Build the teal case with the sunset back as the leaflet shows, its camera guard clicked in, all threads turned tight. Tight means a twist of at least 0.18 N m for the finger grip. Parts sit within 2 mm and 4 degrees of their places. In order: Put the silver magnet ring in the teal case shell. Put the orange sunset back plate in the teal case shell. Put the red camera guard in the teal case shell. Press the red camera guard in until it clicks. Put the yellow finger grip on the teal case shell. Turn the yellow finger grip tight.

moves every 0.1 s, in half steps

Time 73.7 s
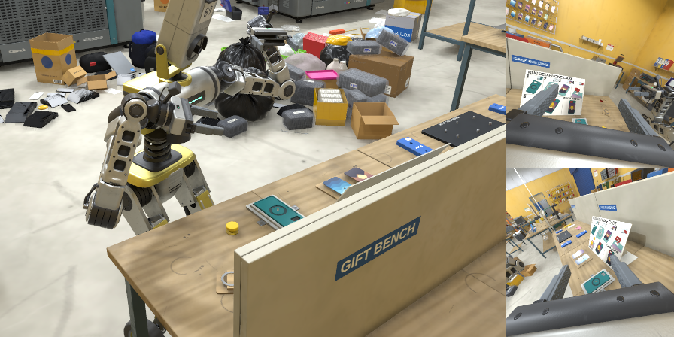C530 R483644547592531524521513403073e409693520 L524621646532507405406492468110e532681719

R514598450500528522500e464544530
R514598448500526522500e466538530
R512598447499526524500e468532529
R512598449499526524500
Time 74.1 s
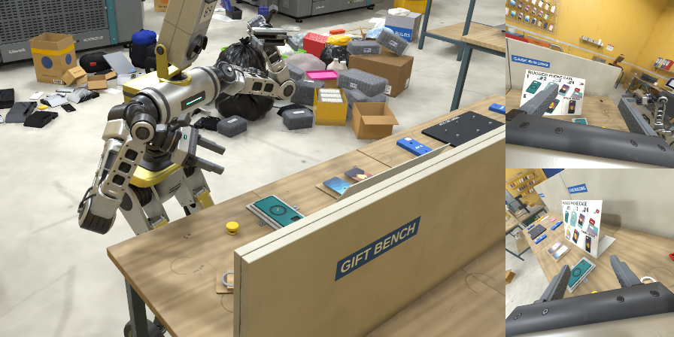C530 R485666536588546506499515401073e401702527 L524621646532507405406492468110e532681719

R512598449500526522500
R512598449500526522500
R510596449498526522500
R510596449498526522500
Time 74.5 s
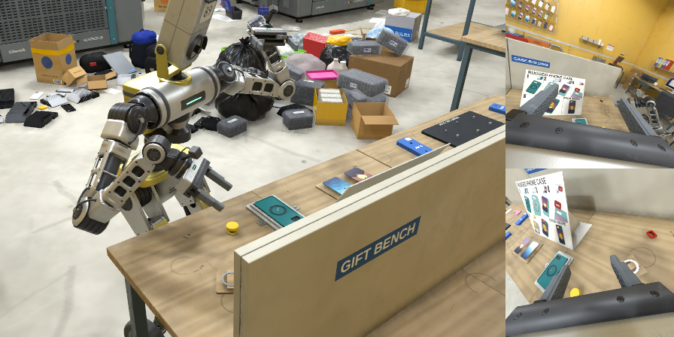C530 R488687525579560489478512403073e395706532 L524621646532507405406492468110e532681719

R510596449500526522500
R510594447500528522500
R511592443500528522500e513514509
R511588441498526520500e521514506
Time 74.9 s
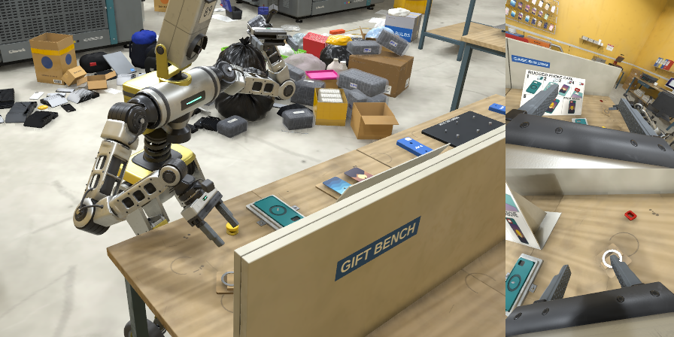C530 R490708512564572475457507410073e395708534 L524621647532507405406492468110e532681719

R511578441499524518500e524510501
R510562445499520518500e529504495
R511542453499516514500
R509528463500512510500
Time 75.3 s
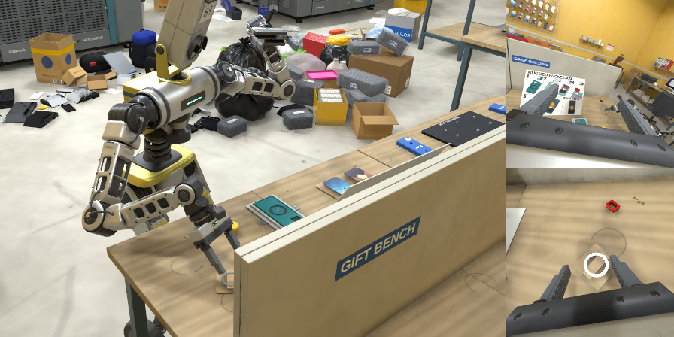C530 R493720501551579466444500417073e401710534 L524621646532507405406492468110e532681719

R504514480
hold
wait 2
R500500498
hold
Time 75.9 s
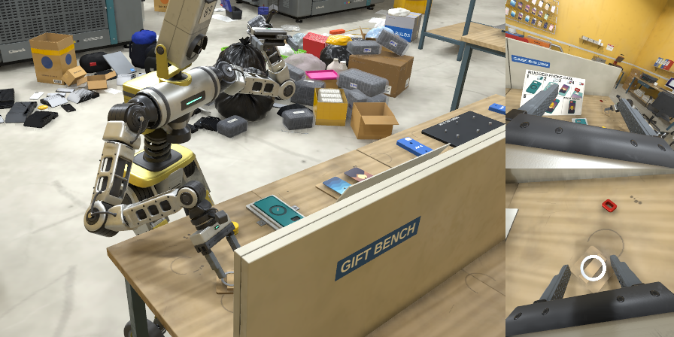C530 R493722500549580466443500418073e403709533 L524621646532507405406492468110e532681719

hold
hold
Re494490491
Re480470476
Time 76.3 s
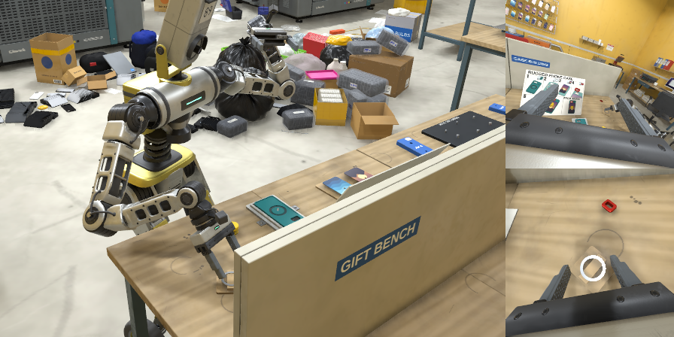C530 R493722500549580465443500418073e402709533 L524621646532507405406492468110e532681719

Re474454465
Re474446465
Re478446467
Re481446470
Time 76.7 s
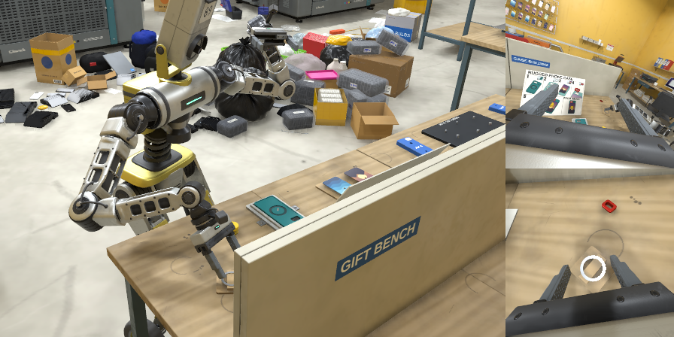C530 R493722500549580465443499418073e397698525 L524621646532507405406492468110e532681719

Re485448473
hold
hold
hold
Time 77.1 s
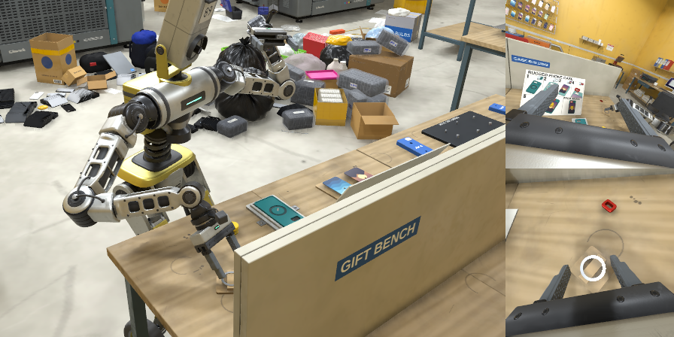C530 R493722500549580466443500418073e395691522 L524621646532507405406492468110e532681719

R502514498
R503528496500502500500
R503530496
R503524496
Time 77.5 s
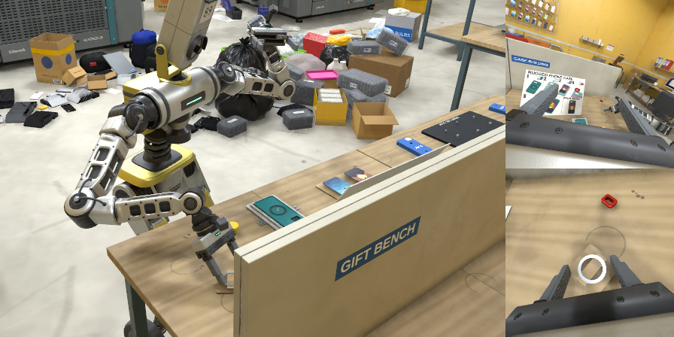C530 R494727499549580465442500418073e395693523 L524621646532507405406492468110e532681719

R502516498
R502510498
R500506498
R500502500
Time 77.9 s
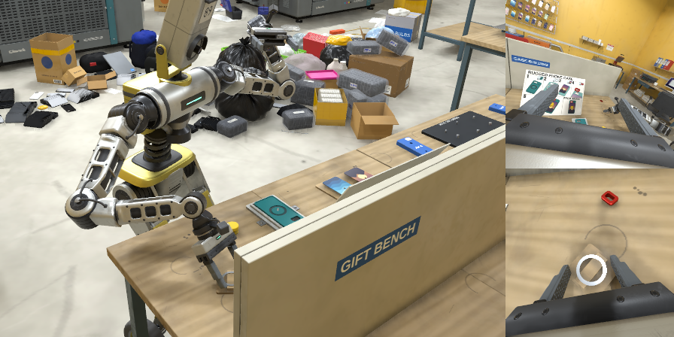C530 R494729499549580465442500418073e396694523 L524621646532507405406492468110e532681719

hold
R500500500500500500490
hold
hold
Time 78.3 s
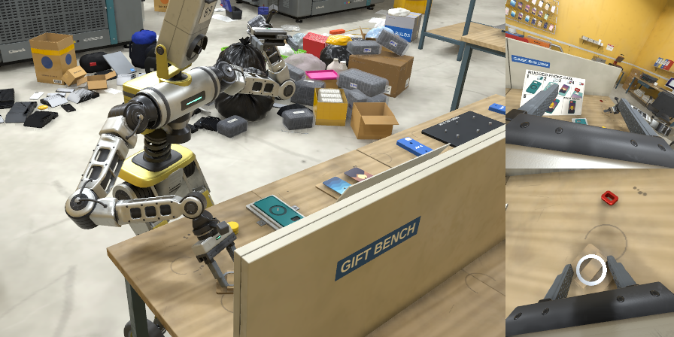C530 R494729499549580465442500418063e396694523 L524621646532507405406492468110e532681719

hold
R500500500500500500487
hold
hold
hold
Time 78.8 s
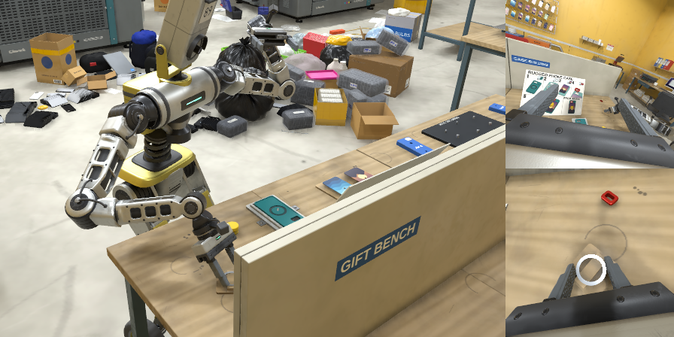C530 R494729499549580465442500418053e396694523 L524621646532507405406492468110e532681719

R503480507500500500495
R509460518500498500500
R520454545500494500500
R531460571502492500500
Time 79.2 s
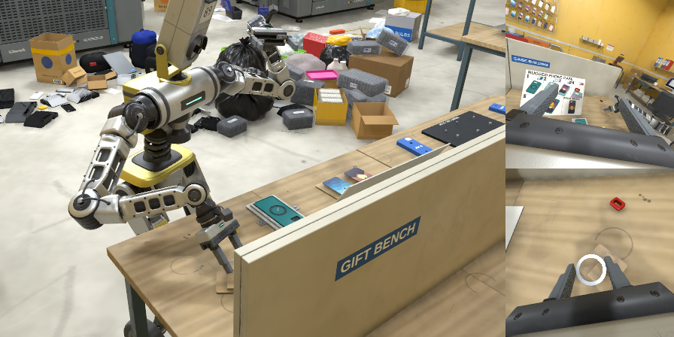C530 R497721506550580467445500417053e398694522 L524621646532507405406492468110e532681719

R538472589502490500500
R543486596500490500500
R544496600500490500500
R544500600500490500500
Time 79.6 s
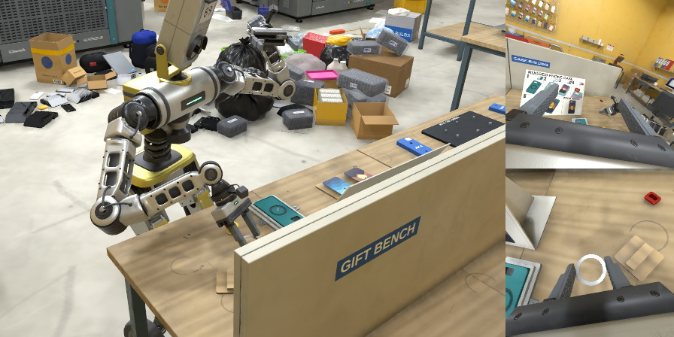C530 R506718527552580471451500413053e411700524 L524621646532507405406492468110e532681719

R544502600500490500500
R544504600500488500500
R544504600500488500500
R544504600502490498500e572500518
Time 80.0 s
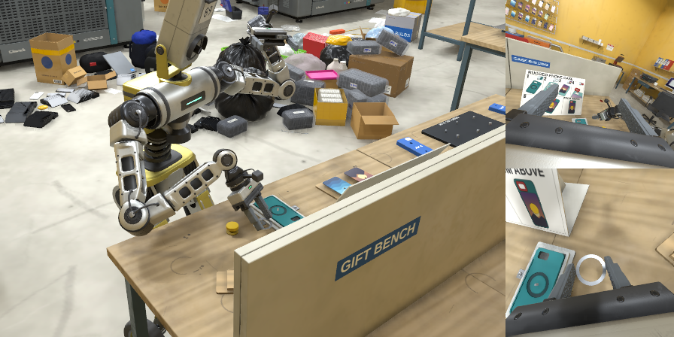C530 R516719549555580475459500409053e427706531 L524621646532507405406492468110e532681719

R544508600502490498500e573476504
R543512598500490500500e575468504
R538514591500490500500e569472511
R534518580502490500500e559484519
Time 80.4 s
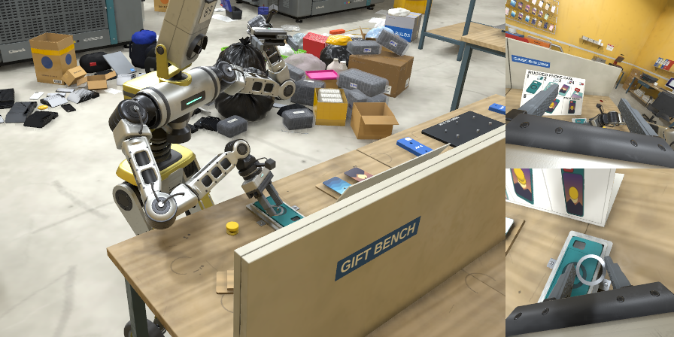C530 R525722569557580479465500406053e443700533 L524621647532507405406492468110e532681719

R525518560502492500500e544488516
R518516542e531486510
R510508522500498500500e517490505
R503502507500498500500e504496501
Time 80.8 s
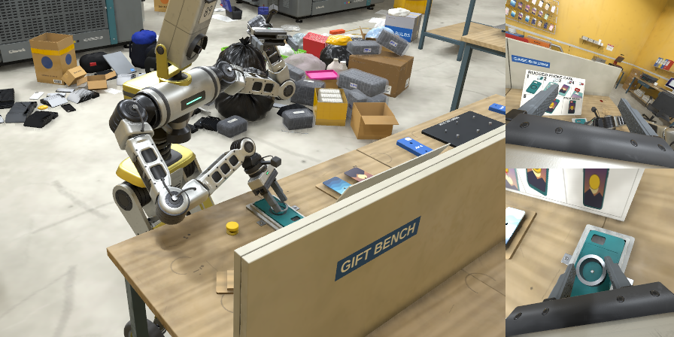C530 R528724577557580481468500405053e450698535 L524621647532507405406492468110e532681719

hold
hold
hold
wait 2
R496510501
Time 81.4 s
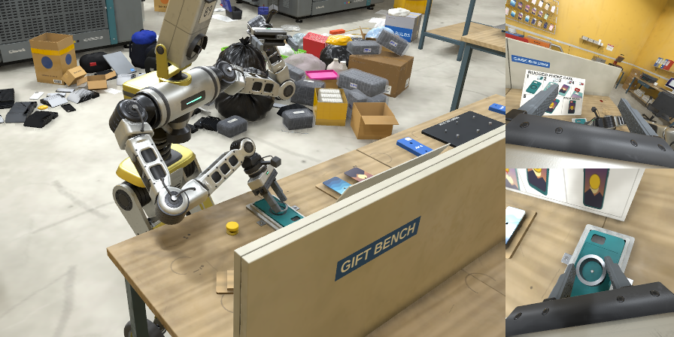C530 R528724577557580481468500405053e450698535 L524621646532507405406492468110e532681719

R494518501
R496514501
R498508500
R500504500
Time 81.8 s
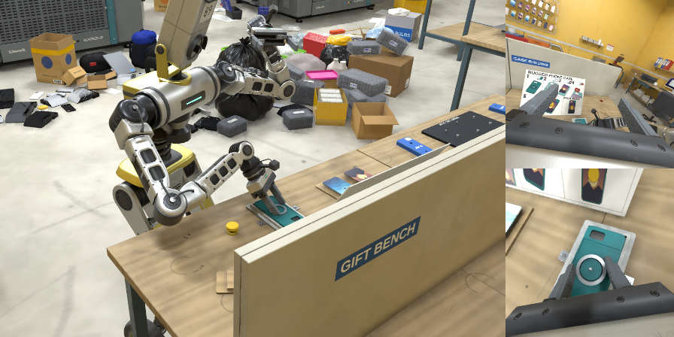C530 R527727577557580481468500405053e448699535 L524621646532507405406492468110e532681719

hold
hold
hold
R500500500500502500510
R500500500498502500507
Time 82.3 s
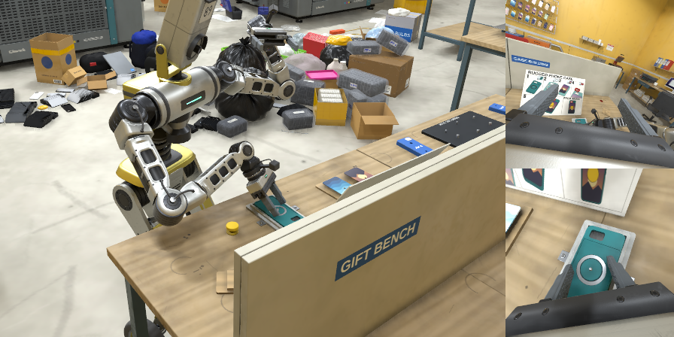C530 R527727577557580480467500405063e449699535 L524621646532507405406492468110e532681719

hold
hold
hold
hold
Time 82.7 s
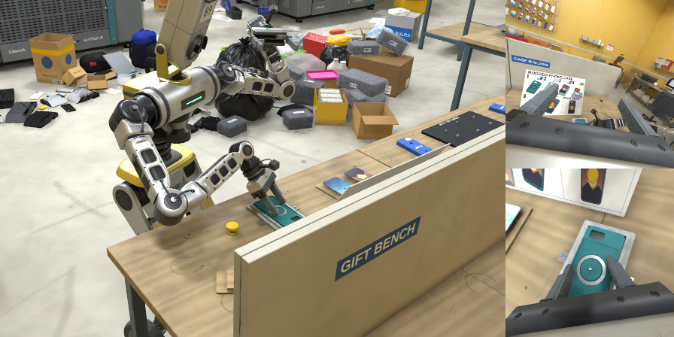C530 R527727577557580480467500406060e449699535 L524621646532507405406492468110e532681719

hold
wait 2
R500478492 L520526502506498503480
R498458479500498500500 L542554502511496504500
R497448453500496498500 L558572503515494507500
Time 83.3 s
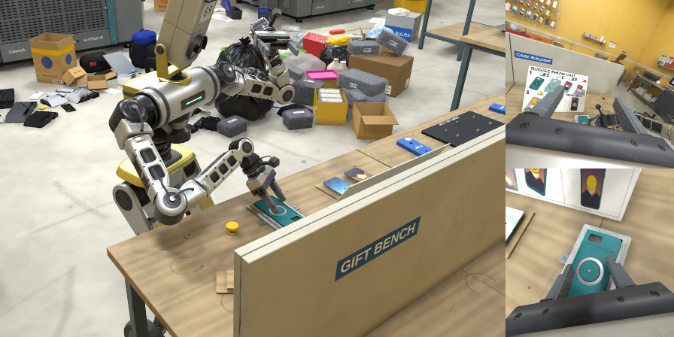C530 R527723575557580480468500405060e449697534 L528626647533511406406492466090e532687716

R491448427500496498500 L565582502517492507500
R489458406500494498500 L567586503517490507500
R489472398500494498500 L569586503519490508500
R488482392498494498500 L569586501519492508500
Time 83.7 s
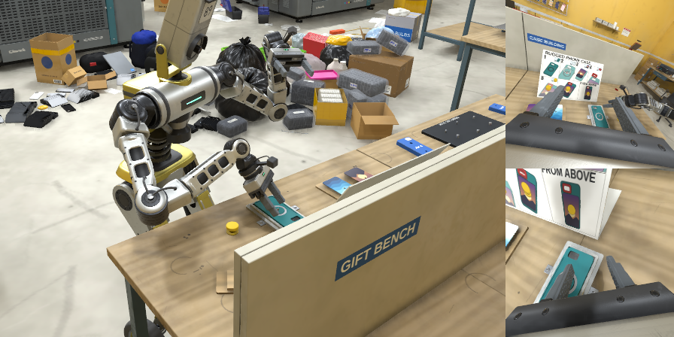C530 R525714556559579483472500404060e437690523 L543645647537525411409491460090e525701711

R488486392498494498500 L567588499519492508500
R488490392501494496500 L565588498519490508500
R488490390501494496500 L565586498519490510500
R488492390498494498500 L566586496519492510500
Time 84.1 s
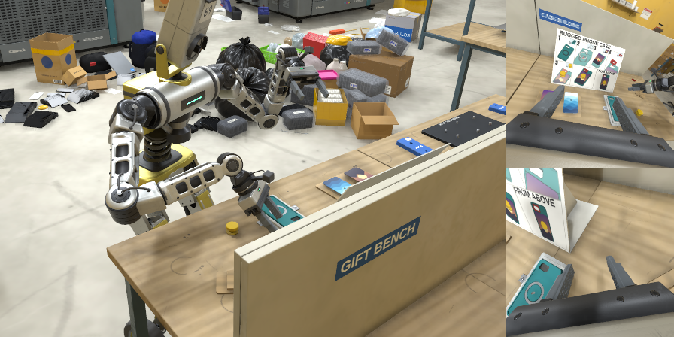C530 R523712535561578485476501403060e422684517 L556662647540538416412492454090e517709711

R488492392498494498500 L565588492517492507500
R488490392498494498500 L563588490517492507500
R488490392499494496500 L561586487519490508500e495508495
R488492392499494496500 L560586483519490508500
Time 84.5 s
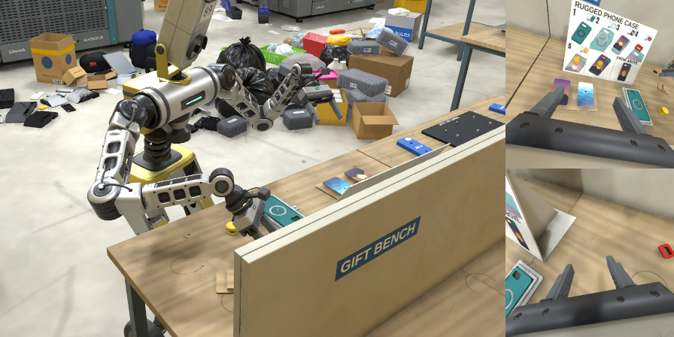C530 R520709508564576488481500402060e413680515 L571683645542553426415493447090e513712711

R488492390498494498500 L559586477517492507500
R488492392500494498500 L559584477517492507500
R488494392500494498500 L560584475517490507500
R488502392498494498500 L562580475517490507500e524498470
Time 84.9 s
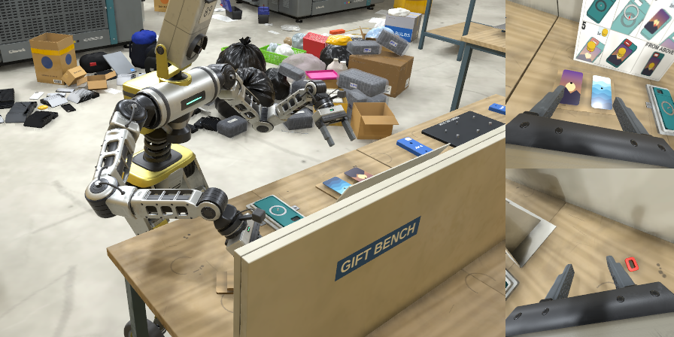C530 R517708484566575491486501401060e414678514 L584703639542565436419495442090e516712708

R488508394498494498500 L564578475517492507500e527498462
R490516404498494498500 L563568477515492507500e532492461
R490518423498496498500 L561554481513492505500e531490463
R494514456498498500500 L551538487511494504500e529488467
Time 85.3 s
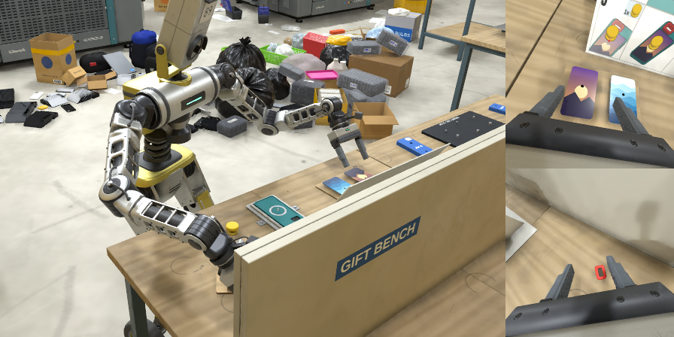C530 R515710464568573494490501400060e423677515 L598718635542574447422499437090e522711700

L538524491507496503500
R500500498498500500500 L521508496
hold
L502498500
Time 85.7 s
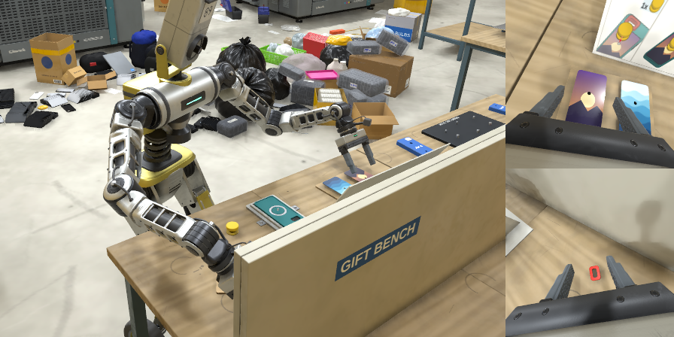C530 R514711462568573494491500400060e425677515 L603722634541577450423500436090e525709697

hold
hold
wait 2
L503514496
L506528491502500500500
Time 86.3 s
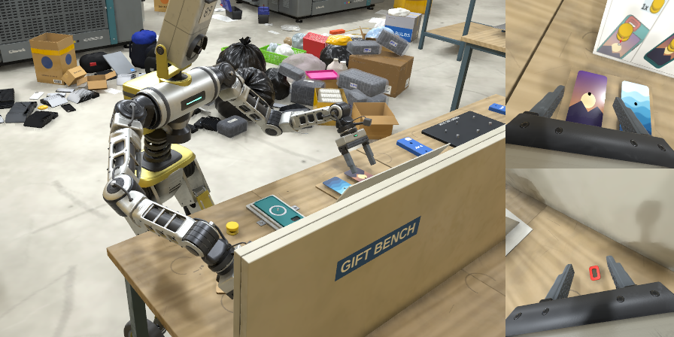C530 R514711462568573494491500400060e425677515 L603722633541576450424500436090e525710697

L506530491
L503522493
L501516496
L501512496
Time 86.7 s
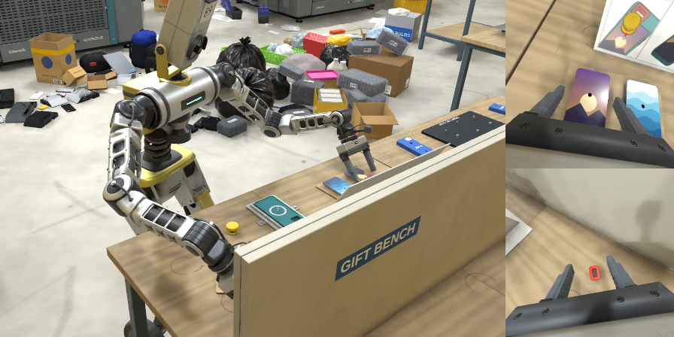C530 R514711462568573494491500400060e425677515 L604728632541577451423500436090e524711695

hold
hold
L500500500500500498477
hold
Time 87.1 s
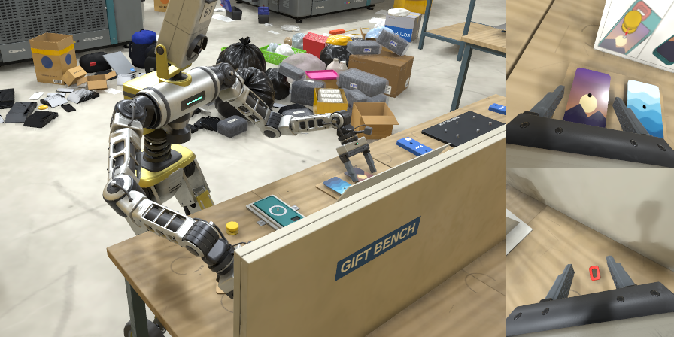C530 R514711462568573494491500400060e425677515 L604729631542577451423500436081e524711695

hold
L502500502500500500493
hold
L500500500
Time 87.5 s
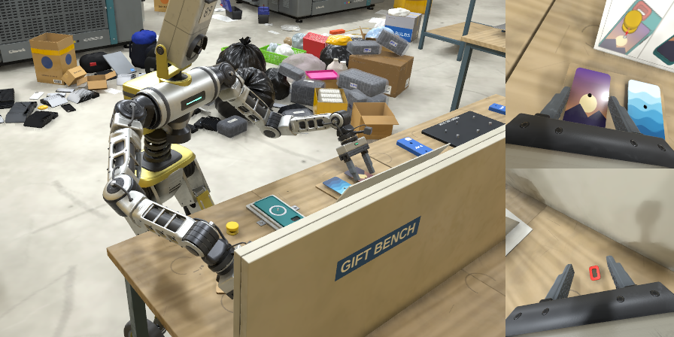C530 R514711462568573494491500400060e425677515 L604729632542577451423501436071e524711695

hold
hold
L495480495
L484462489
L460454474500502500500
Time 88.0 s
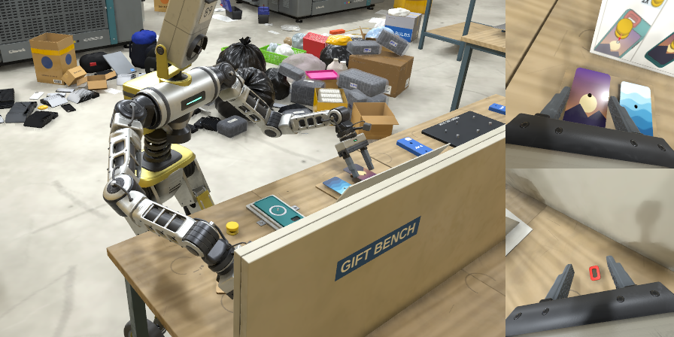C530 R514711462568573494491500400060e425677515 L602723630542577451423501436071e525710695

L437460457e492510486
L421472446e485520481
L413484443e481522480
L412494440500502502500e480522478
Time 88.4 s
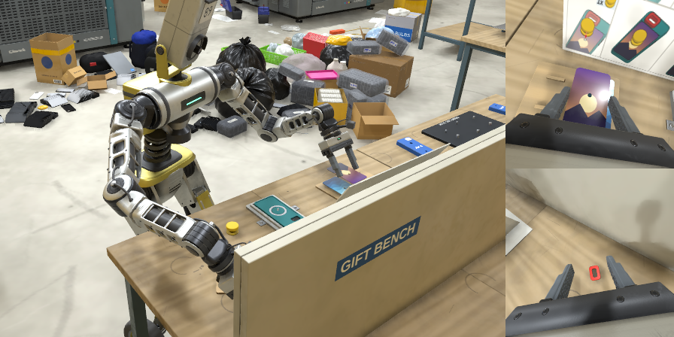C530 R514711462568573494491500400060e425677515 L584718618542577451423501436071e522714692

L412500440e479522472
L412502440e477524469
L410502440500502500500e480520468
L410502440e496504481
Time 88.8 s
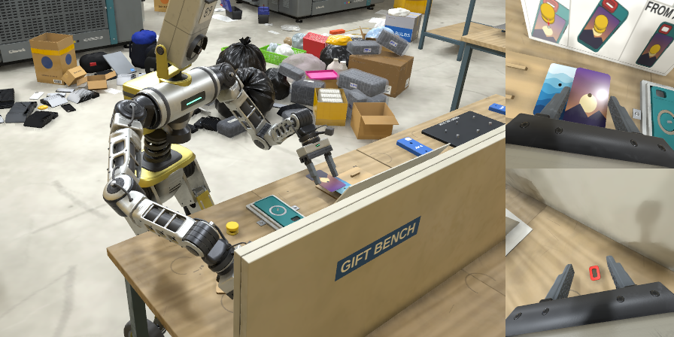C530 R514711462568573494491500400060e425677515 L564718605541577450422501437071e517718686

L412502440e516488491
L412504440e527482487
L412506440500502502500e529480477
L412508440e529478467
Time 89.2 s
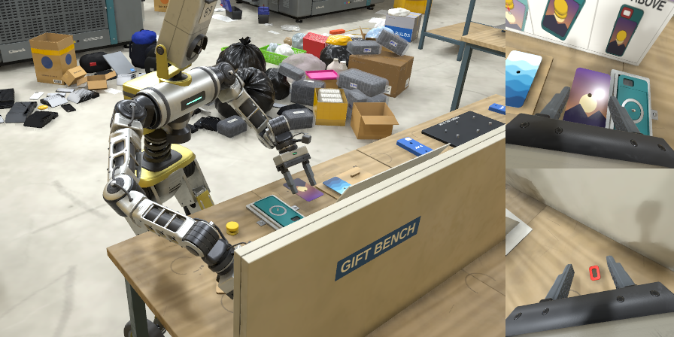C530 R514711462568573494491500400060e425677515 L545719592541577450422501437071e521715682

L411510442500502502500e526478458
L419514446e521480453
L430516452500502500500e515482454
L446518465e511486463
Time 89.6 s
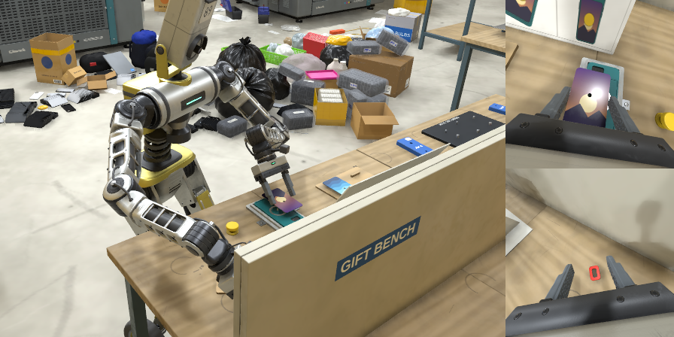C530 R514711462568573494491500400060e425677515 L528722581540577450422501438071e526711672

L462516476e505494474
L480510488500502502500e500498488
hold
L500500500
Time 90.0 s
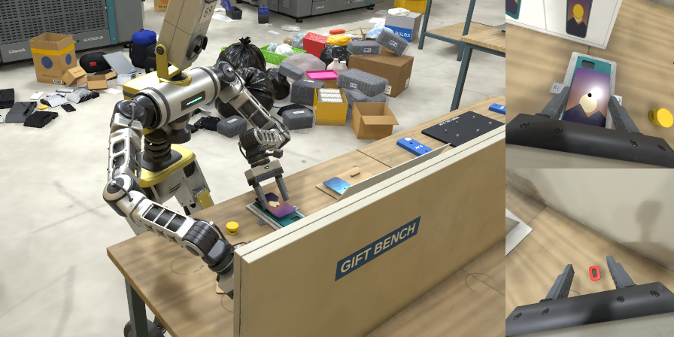C530 R514711462568573494491500400060e425677515 L524724579540577450421500438071e527710669

hold
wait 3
L502506498
L505514495e504496503
L503514496e506494501
